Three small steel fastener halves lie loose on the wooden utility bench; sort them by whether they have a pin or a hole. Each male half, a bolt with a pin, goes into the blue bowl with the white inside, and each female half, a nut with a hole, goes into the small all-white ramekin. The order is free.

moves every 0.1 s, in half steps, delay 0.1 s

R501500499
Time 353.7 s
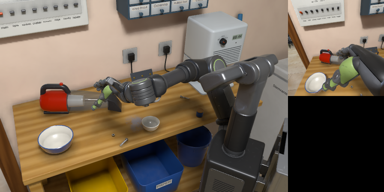C535 R463632438423564503497491600083t516498613i525600610m507602614r489602610l471598591e561617456

Ri499500500m500499500
Ri497500500m499483499r499492502l500498501
R499498499i495500500m499459487r498467499l501481506
Ri494500499m500453466r499447479l502457498
Ri495500499m500470463r500457457l503451476
Rm501489472r501480457l503469463
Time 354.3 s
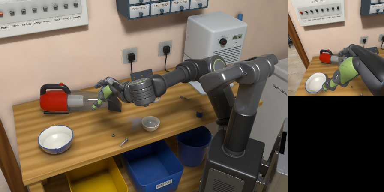C535 R463632438423564503497491600062t516498613i518600609m506552584r487548590l473554588e561617456

Rm501497489l501490472
Rm500498495l500501488
Rm500500497r500500497l500500495
R501500499t500503500i499495501
R506504503501496499500t500508500i500487496r500500499
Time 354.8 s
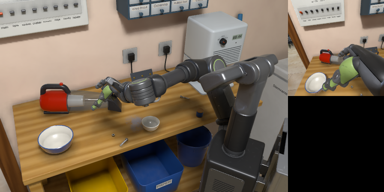C535 R463632438423564503497491600059t516499613i517599609m506550571r488546564l474544558e561617456

R510510507501492499500t500511496i502483489
R517520517504486499500t501511491i502488488
R526532525506480497500t502512486i502491493
R535544533507474496500t502511488i502491498
R542550537508468494500t501510492i501495500
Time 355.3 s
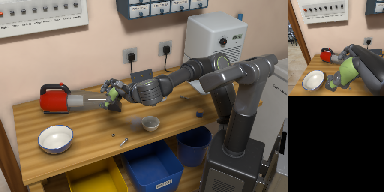C535 R468639443425566495482488598030t518517601i520577598m506550571r488546564l474544558e569620467

R545554540510466493500t500509497i500495500
R545554540508466491500t500508499i500496500
R542554540508466491500t500503499
R540554539510466493500t500501499
R540554539510466493500t500502500
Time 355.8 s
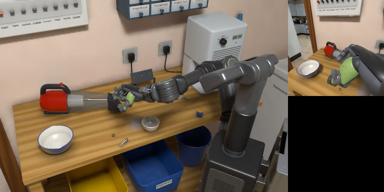C535 R480653453433571478452482586018t518527597i520571598m506550571r488546564l474544558e588636485

R542554537510466493500t500503500
R542552537508466494500t500500499i500498499
R540552536508466494500t501504498i501495498m500500498r500500498l500500499
R535546533508470494500t500500499i500499500m500499500r500501500l500500501
R529538528508476494500t500501501i500502501r500500501l500500501
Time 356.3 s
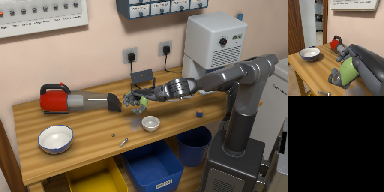C535 R491667463446576465428479566013t519530596i521568597m506550570r488546563l474544558e605659491

R520528519506482494500m500500501r500500501
R512516511503490497500
R504508504501496499500
R501502499
hold
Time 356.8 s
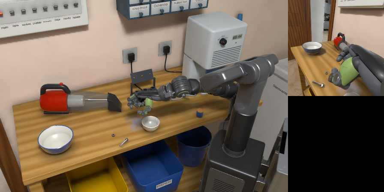C535 R494672466450578463422479559014t519530598i521571598m506550571r488546564l474544559e609666490

hold
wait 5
R496502496503498497500
R493508493507498493500
R489516492511498486500
R484524488515496481500
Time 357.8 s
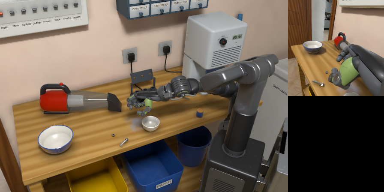C535 R493673465454581465421480557014t519530598i521571598m506550571r488546564l474544559e606662491

R480532483519494477500
R477538481522492474500
R476538482525492474500
R476538482526492473500
R477540481525492471500
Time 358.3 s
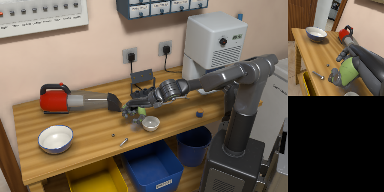C535 R488682462475595480414488549014t519530598i521571598m506550571r488546564l474544559e593647490

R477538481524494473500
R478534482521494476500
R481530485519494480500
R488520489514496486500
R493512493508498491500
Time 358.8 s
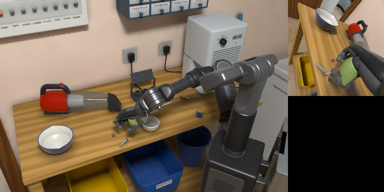C535 R484692458498600498409499542014t519530598i521571598m506550571r488546564l474544559e577637485

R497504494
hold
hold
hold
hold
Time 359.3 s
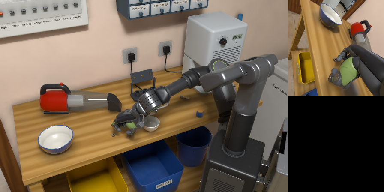C535 R483693458500600500409500542014t519530598i521571598m506550571r488546564l474544559e576637485

hold
R501498501
R507498513501502499500
R516498527501504499500
R529498550500508500500
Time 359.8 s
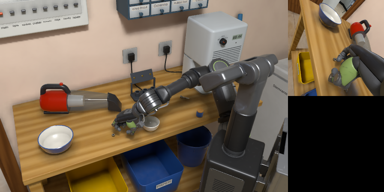C535 R484693460501600500410500543014t519530598i521571598m506550571r488546564l474544559e578638486

R537498569500512500500
R534498560500510500500
R522498541500508500500
R509500517
hold
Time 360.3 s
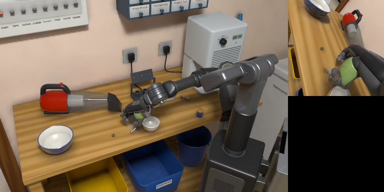C535 R491693474500600499413500550014t519530598i521571598m506550571r488546564l474544559e588643489

hold
R501498499
hold
hold
R500502497504500499500
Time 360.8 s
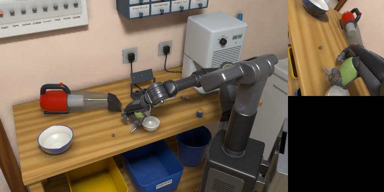C535 R492693474500600500413500550014t519530598i521571598m506550571r488546564l474544559e588643489

R500508497508502497500
R500516500514506491500e476492496
R501524501520510488500
R501530501524510487500
R501532501525510485500
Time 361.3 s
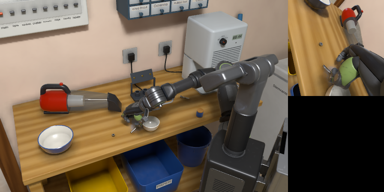C535 R492697475507599511416500554014t519530598i521571598m506550571r488546564l474544559e581640487

R503534503518508487500
R503532503510504493500
R504528504
R506522503
R504514501
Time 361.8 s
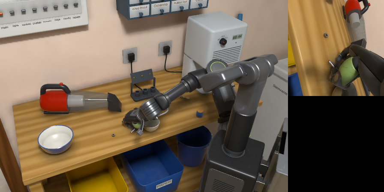C535 R493705476515596521418500558014t519530598i521571598m506550571r488546564l474544559e576639486

R501508499
hold
R500504500
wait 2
Rt500505500i500495499
hold
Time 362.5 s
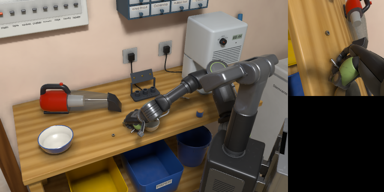C535 R493706477515597522418499558013t519531597i521570597m506550571r488546564l474544559e576639486

hold
Ri501496500
Ri500496500
R499502499t500501501i500496500
Rt500502501
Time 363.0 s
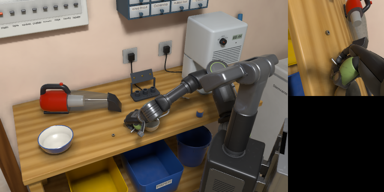C535 R493706477515597521418500558005t518535597i521563597m506550571r488546564l474544559e576639486

Rt500499500i500499499l500500499
Rt501501499i501497498m500500497r500500498l500500498
Rl501500498
Rt501503499r500500498l501500498
Ri500497499m500500497r500500498l501500498
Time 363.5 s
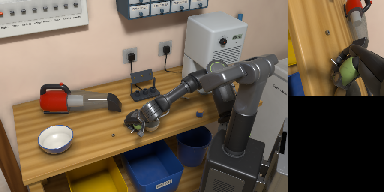C535 R493707477515597521418500558005t518535596i522562596m506550568r488546562l475544556e576639486

Rr500500498l500500498
Rm500500497r500500498l500500498
Rr500500498l500500498
R499500499m500500498r500500498
R499496496
R497488494m500500498r500500498l500501499
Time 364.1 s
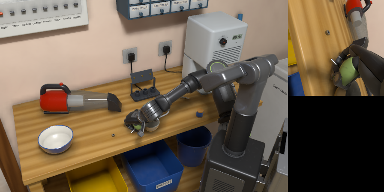C535 R493706477515597521418500558005t518535596i522562596m506550564r488546558l475544553e576639486

R496478493m500500499r500501498
R494468492t500502500i500499500r500501499
R494460489m500500502r500500501l500500501
R487454488494500503500
R477448486485498510500t501503499
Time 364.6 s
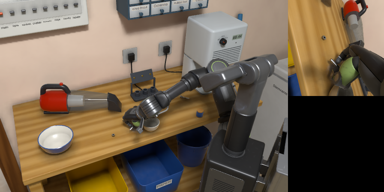C535 R492698475514597520418500558005t518535597i521562597m506550564r488547558l475545553e576637485

R470450488478496517500
R466460489473494519500
R464468491469494520500
R463472492468494522500
R463474492468494522500
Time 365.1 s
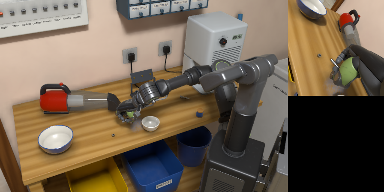C535 R482688472497600495416500554004t519536597i521562597m506550565r488547558l475545553e580640487

R464474491468494522500
R463474489468494522500
R463474492469494523500
R463476492469494523500
R462476491468494522500
